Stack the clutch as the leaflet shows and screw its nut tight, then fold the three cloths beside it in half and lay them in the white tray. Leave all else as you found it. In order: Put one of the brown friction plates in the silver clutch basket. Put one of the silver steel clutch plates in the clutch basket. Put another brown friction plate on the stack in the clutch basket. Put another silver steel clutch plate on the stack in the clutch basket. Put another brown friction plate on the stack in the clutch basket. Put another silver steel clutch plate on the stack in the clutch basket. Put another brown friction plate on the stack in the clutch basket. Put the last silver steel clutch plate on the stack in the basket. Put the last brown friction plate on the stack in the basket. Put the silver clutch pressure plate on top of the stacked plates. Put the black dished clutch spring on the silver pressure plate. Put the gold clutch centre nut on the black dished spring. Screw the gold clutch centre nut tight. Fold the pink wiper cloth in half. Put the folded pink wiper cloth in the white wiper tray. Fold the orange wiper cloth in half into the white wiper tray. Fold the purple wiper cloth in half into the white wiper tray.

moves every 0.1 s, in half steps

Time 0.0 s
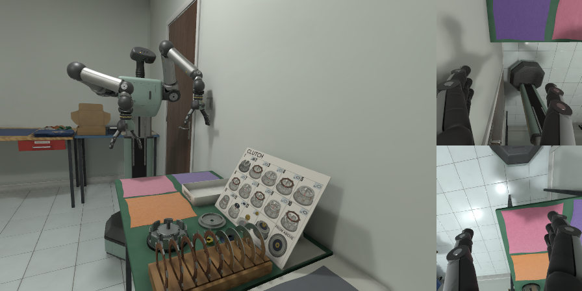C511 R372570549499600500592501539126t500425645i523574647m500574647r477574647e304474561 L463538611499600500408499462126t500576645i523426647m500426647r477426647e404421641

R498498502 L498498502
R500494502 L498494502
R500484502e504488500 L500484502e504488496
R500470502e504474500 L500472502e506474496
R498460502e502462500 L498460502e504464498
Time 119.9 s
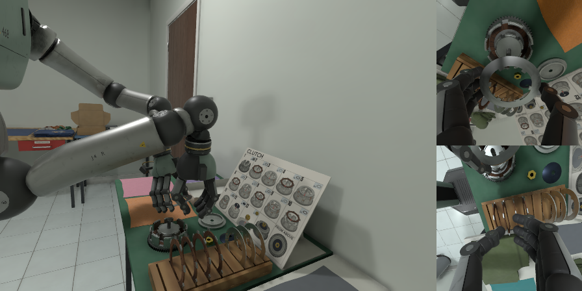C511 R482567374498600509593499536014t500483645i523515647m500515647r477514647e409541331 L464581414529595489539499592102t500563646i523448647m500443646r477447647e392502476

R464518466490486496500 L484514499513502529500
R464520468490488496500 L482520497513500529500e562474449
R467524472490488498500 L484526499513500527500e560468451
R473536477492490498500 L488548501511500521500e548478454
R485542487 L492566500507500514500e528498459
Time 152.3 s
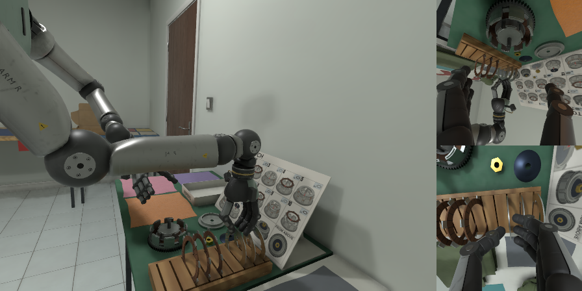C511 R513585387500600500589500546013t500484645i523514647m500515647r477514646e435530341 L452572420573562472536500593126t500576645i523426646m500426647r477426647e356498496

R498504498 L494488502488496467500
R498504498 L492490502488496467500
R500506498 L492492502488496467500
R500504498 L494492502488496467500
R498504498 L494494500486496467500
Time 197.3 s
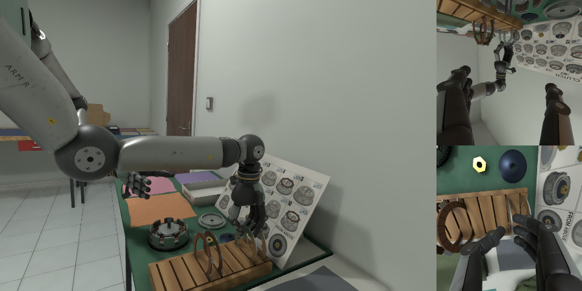C511 R520588391506600503588493546012t500484645i523514647m500514647r477514647e438527342 L450569421595510471529500596126t500576645i523426646m500426647r477426647e343515486

Rt500505500i500494500m500494500r500495500
Rt500505500i500494500m500494500r500495500
Rt500505500i500494500m500494500r500495500
Rt500505500m500495500r500495500
Rt500503498i500498498m500499499r500499499
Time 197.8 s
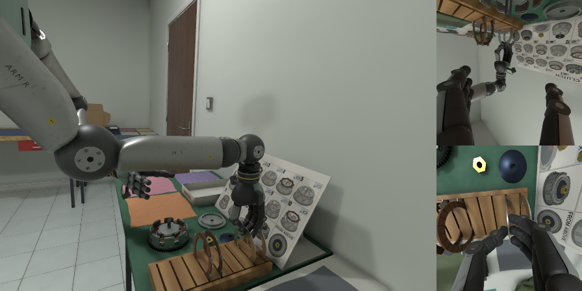C511 R520588391506600503588493546000t500490646i523507648m500507647r477507647e438527342 L450569421595510471529500596126t500576645i523426646m500426647r477426647e343515486

Rt500507496i500496497m500498498r500498498
R498500496t500511494i500494496m500496497r500496497
Rt500510495
Ri500494498m500495498r500495498
hold
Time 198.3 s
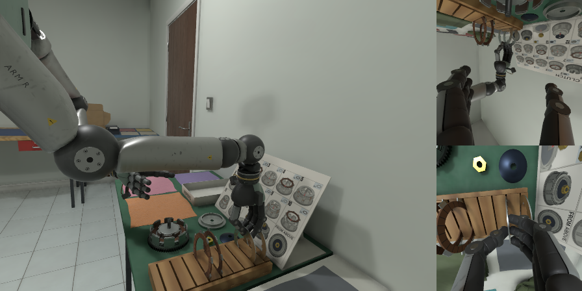C511 R520588390506600503588493546000t500491644i523506646m500507646r477507646e438527342 L450569421595510471529500596126t500576645i523426646m500426647r477426647e343515486

hold
hold
R498494498
R498490498
R498486498
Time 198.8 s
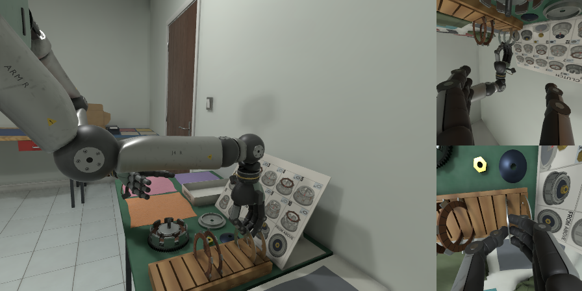C511 R520588390506600503588493546000t500491644i523506647m500507646r477507646e438528342 L450569421595510471529500596126t500576645i523426646m500426647r477426647e343515486

R500482498
R500476498
R498470498
R498466500
R496460502
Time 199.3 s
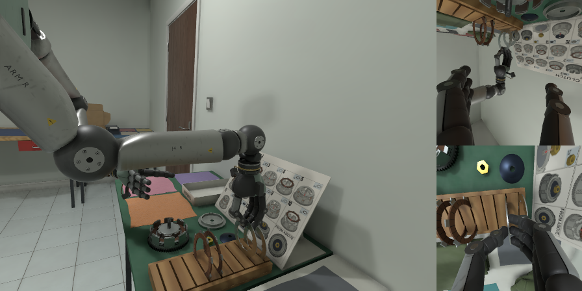C511 R520581391506600503588493546000t500491644i523506647m500507646r477507646e438527342 L450569421595510471529500596126t500576645i523426646m500426647r477426647e343515486

R491450512
R483446523
R475446531
R470452536 L498498498
R466458538498500502500
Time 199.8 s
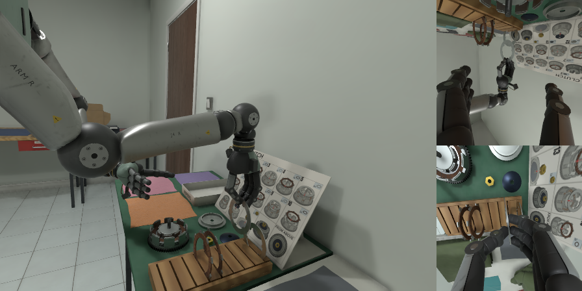C511 R515568398506600503588493546000t500491644i523506647m500507646r477507646e438527345 L450569421595510471529500596126t500576645i523426646m500426647r477426647e343515486

R464462538
R456470538500504502500
R450478535502508502500
R451484524504516502500
R457488516506524502500
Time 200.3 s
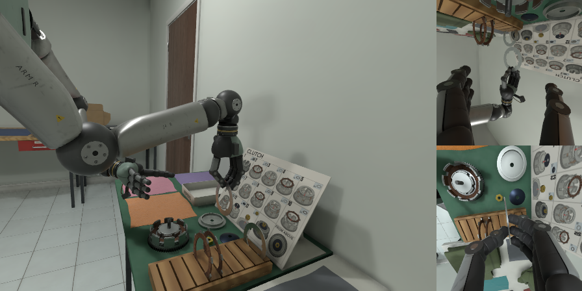C511 R503560408505600504591494540000t500491644i523506647m500507646r477507646e434527348 L450569421595510471529500596126t500576645i523426646m500426647r477426647e343515486

R464492508506526504500
R470496503506526504500
R472496501506526502500
R474496499506526502500
R476496497506526504500
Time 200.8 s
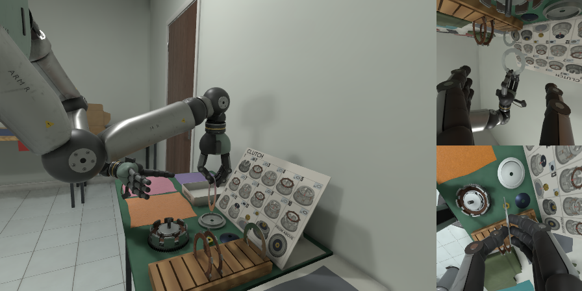C511 R494559410504600509599495516000t500491644i523506647m500507646r477507646e429531346 L450569421595510471529500596126t500576645i523426646m500426647r477426647e343515486

R478496497506526504500
R480496495504526502500
R480496493504526502500
R480498493506526502500
R480498491506526504500
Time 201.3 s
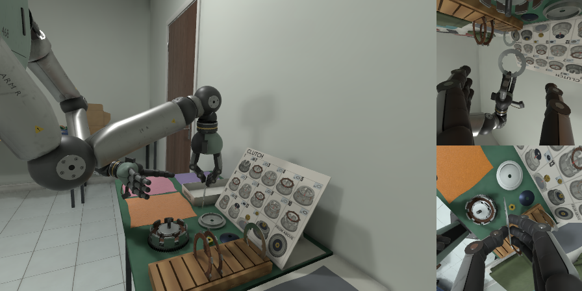C511 R488559409504599513599497490000t500491644i523506647m500507646r477507646e426533343 L450569421595510471529500596126t500576645i523426646m500426647r477426647e343515486

R482498491506524504500
R482498491506524502500
R488498493504520500500
R492498492502512502500
R494498494502506502500
